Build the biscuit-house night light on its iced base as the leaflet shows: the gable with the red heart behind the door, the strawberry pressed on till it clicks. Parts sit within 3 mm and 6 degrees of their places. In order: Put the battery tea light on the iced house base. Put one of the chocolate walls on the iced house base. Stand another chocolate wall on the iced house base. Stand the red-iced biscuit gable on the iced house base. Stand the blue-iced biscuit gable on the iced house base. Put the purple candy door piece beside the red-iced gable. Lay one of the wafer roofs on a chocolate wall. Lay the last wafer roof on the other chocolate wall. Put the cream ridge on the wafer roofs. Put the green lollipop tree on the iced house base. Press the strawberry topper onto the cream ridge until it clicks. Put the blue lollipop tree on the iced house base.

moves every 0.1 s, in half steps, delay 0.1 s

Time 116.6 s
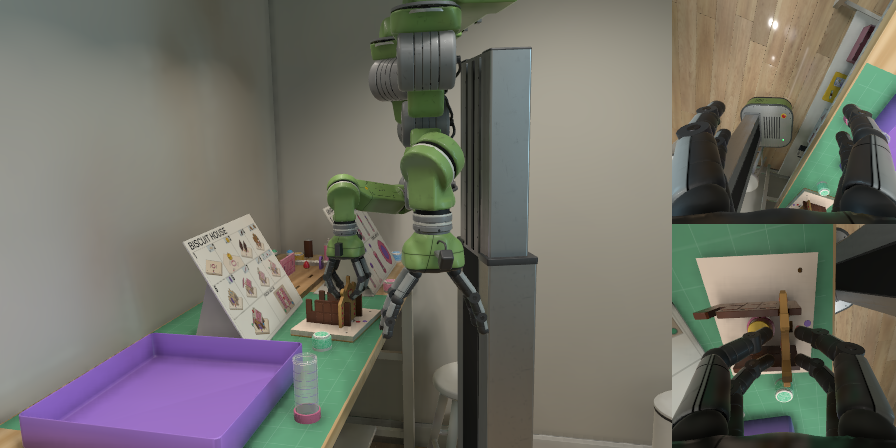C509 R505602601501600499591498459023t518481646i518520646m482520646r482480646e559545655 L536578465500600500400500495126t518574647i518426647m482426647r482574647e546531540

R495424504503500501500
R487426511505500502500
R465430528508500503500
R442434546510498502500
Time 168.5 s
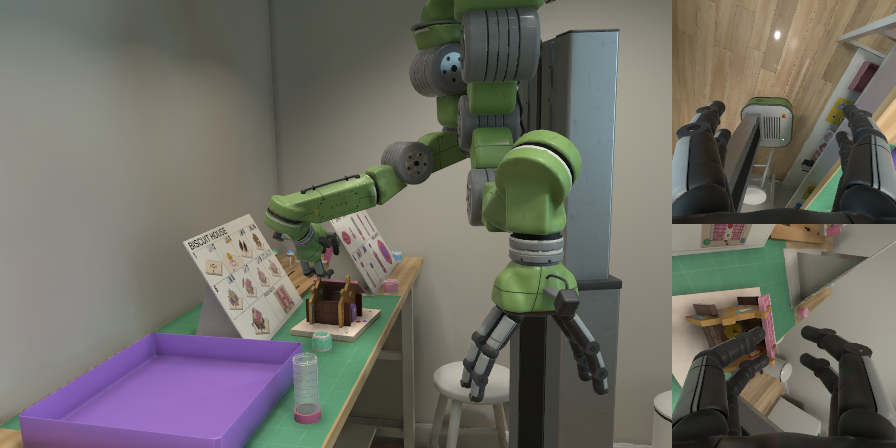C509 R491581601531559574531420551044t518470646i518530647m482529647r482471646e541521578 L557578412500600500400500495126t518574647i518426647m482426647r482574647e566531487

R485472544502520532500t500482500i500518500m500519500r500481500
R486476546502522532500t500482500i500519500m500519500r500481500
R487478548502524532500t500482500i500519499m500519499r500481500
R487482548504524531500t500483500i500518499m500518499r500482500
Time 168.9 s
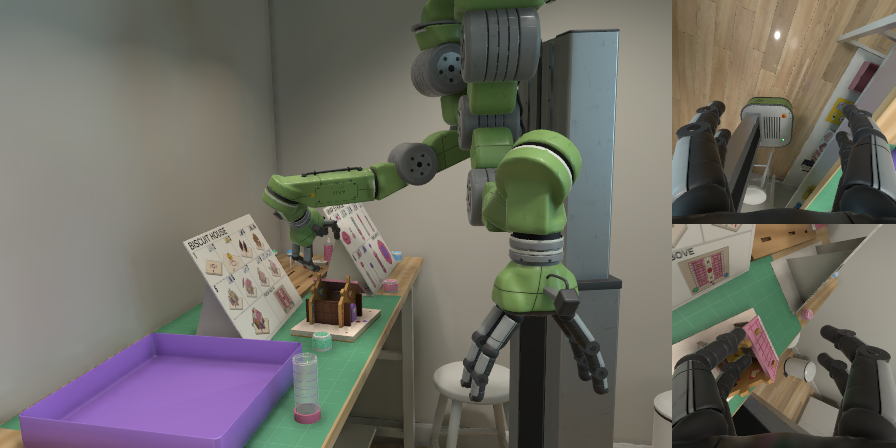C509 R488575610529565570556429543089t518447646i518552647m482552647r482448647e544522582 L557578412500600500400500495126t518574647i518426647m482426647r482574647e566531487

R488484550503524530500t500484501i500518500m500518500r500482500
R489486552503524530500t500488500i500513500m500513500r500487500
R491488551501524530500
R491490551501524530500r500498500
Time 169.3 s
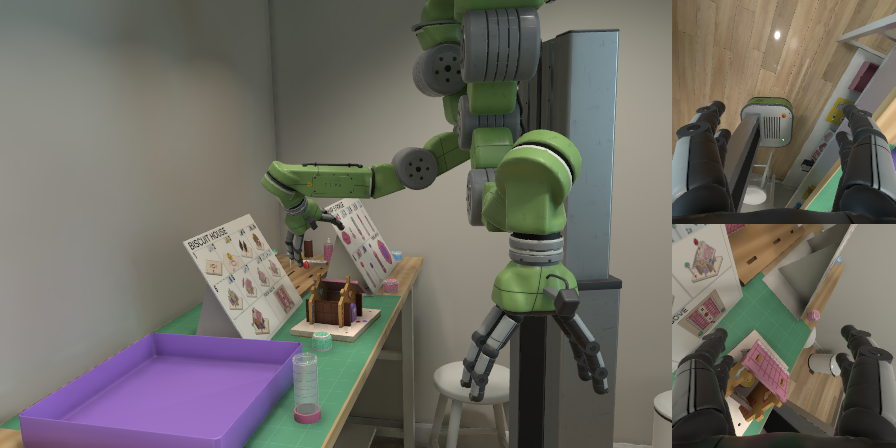C509 R485572621526571566577444530126t518427647i518573647m482573647r482427647e545525584 L557578412500600500400500495126t518574647i518426647m482426647r482574647e566531487

R488492554501526530500
R486494555501526530500
R488498554500526529500
R489500556499526527500
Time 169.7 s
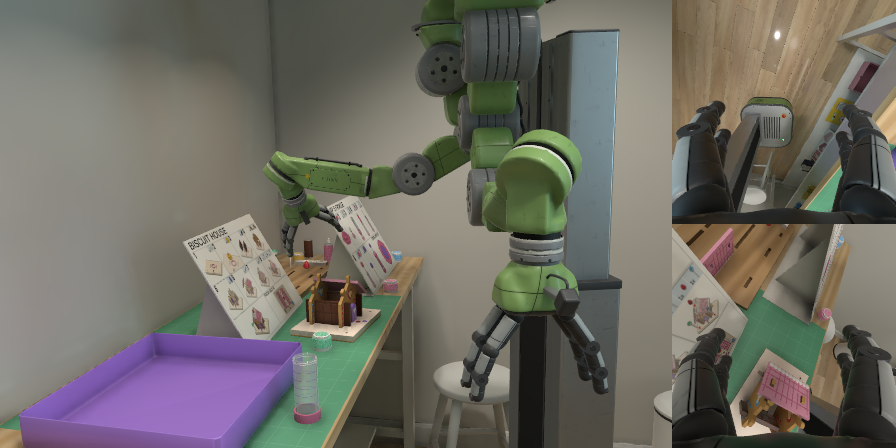C509 R482571632522576561592463513126t518426647i518574647m482574647r482426647e545528587 L557578413500600500400500495126t518574647i518426647m482426647r482574647e566531487

R487500557499528527500
R485502558498528529500
R485504558498528528500
R485506558497528526500
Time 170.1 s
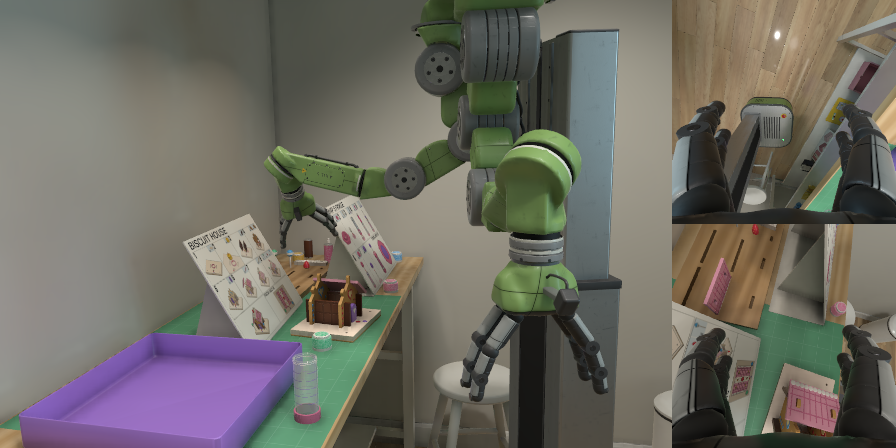C509 R479572644519581556598482493126t518426647i518574647m482574647r482426647e542531590 L557578413500600500400500495126t518574647i518426647m482426647r482574647e566531487

R484508560497528526500
R484510560497528526500
R484512560495528527500
R483512559495530527500
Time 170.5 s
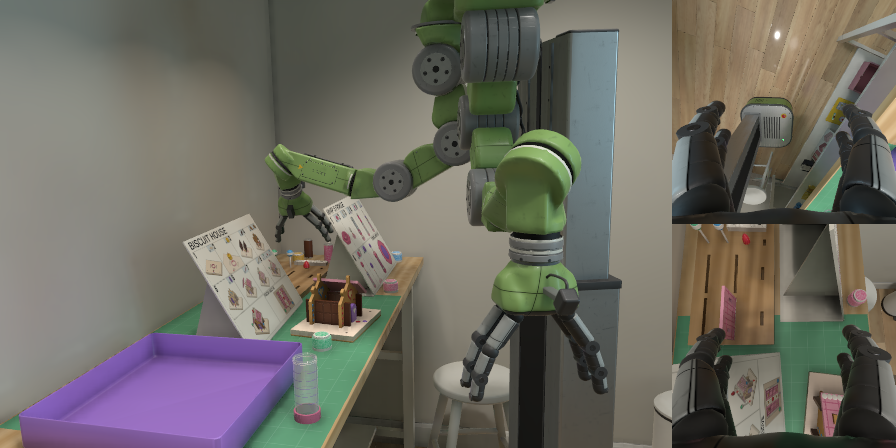C509 R475575657515586550596500472126t518426647i518574647m482574647r482426647e536533596 L557578413500600500400500495126t518574647i518426647m482426647r482574647e566531487

R484512556494530525500
R485512553494530525500
R484514551494530525500
R484514547493532523500
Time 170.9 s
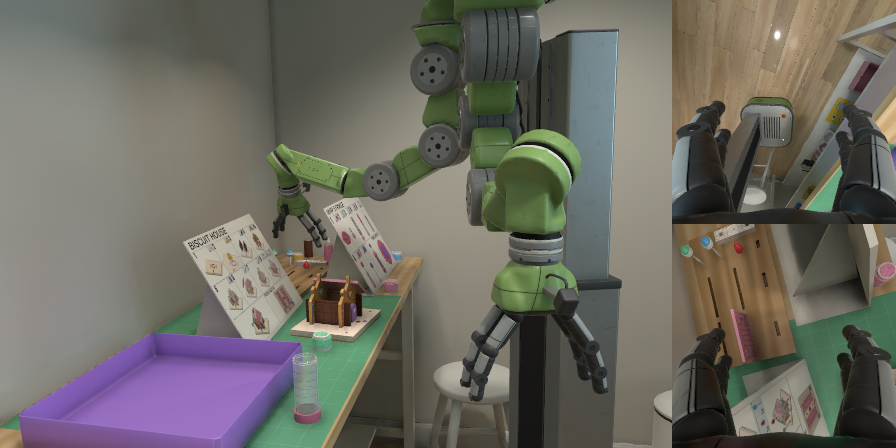C509 R471578669510590543586514450126t518426647i518574647m482574647r482426647e531533603 L557578413500600500400500495126t518574647i518426647m482426647r482574647e566531487

R485512543492532521500
R485512538492532521500
R483514534492530521500
R486514531490532522500
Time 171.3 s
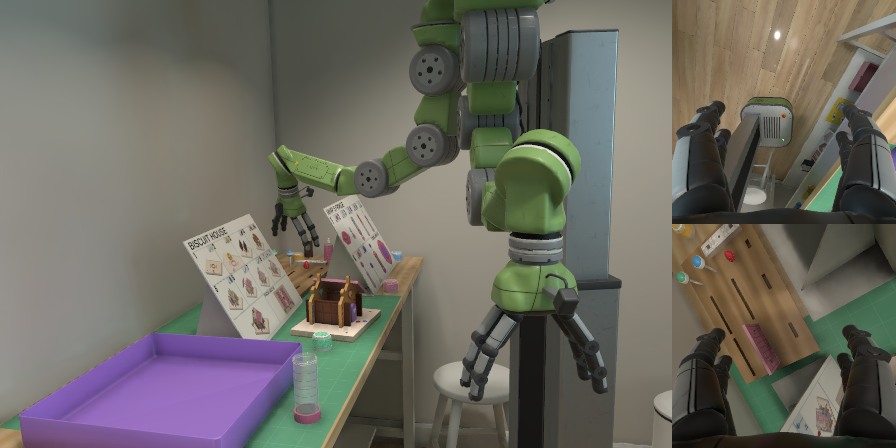C509 R467581678505593536568523430126t518426647i518574647m482574647r482426647e526532610 L557578413500600500400500495126t518574647i518426647m482426647r482574647e566531487

R486512526490532522500
R485514520490532520500
R483514517489532519500
R484514512489532519500
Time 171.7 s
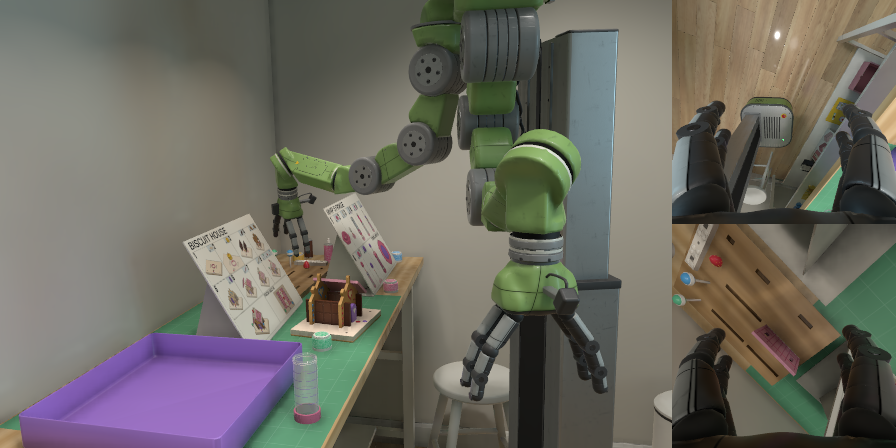C509 R463585683499596528545525415126t518426647i518574647m482574647r482426647e523530617 L557578413500600500400500495126t518574647i518426647m482426647r482574647e566531487

R486514507489532519500
R486514502488534517500
R486514502488534517500
R486514502487532515500
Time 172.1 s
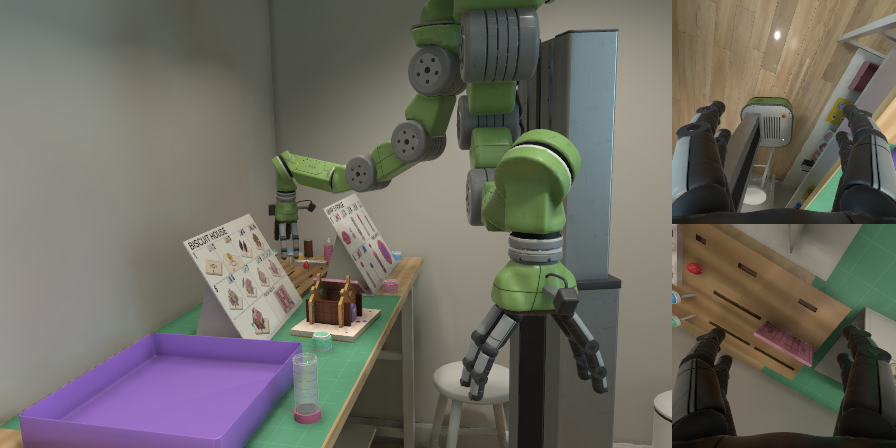C509 R459588685493598520519521404126t518426647i518574647m482574647r482426647e521529621 L557578413500600500400500495126t518574647i518426647m482426647r482574647e566531487

R487516501484532514500
R489516501484534514500
R491518500484534514500
R492516502486530513500
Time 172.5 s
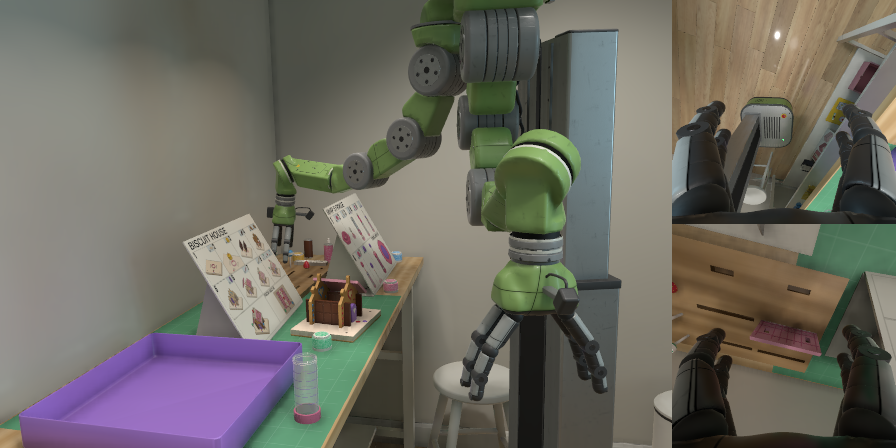C509 R455592685487598512493511401126t518426647i518574647m482574647r482426647e520528625 L557578413500600500400500495126t518574647i518426647m482426647r482574647e566531487

R494516501487526510500
R497512499490520507500
R499506498494512505500
R501502497496506502500
